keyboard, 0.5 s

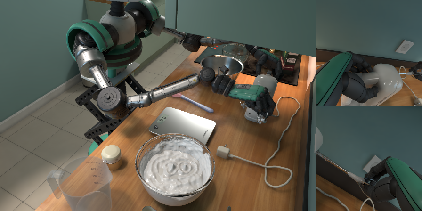R 345 485 594, 55 77 -34, 68 -64 -35, 0, tips 16 44 120, 23 50 124, 5 47 119, -11 43 55, -22 42 50. L 418 477 799, -36 50 -79, -91 0 42, 34, tips 15 -22 124, 21 -72 126, 4 -71 125, -12 -71 122, -28 -73 109. Base. Camera 632, 0 61 80, 100 0 0

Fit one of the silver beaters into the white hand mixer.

R> d5 w7 L> a4 s6 x1 index 1 1 0
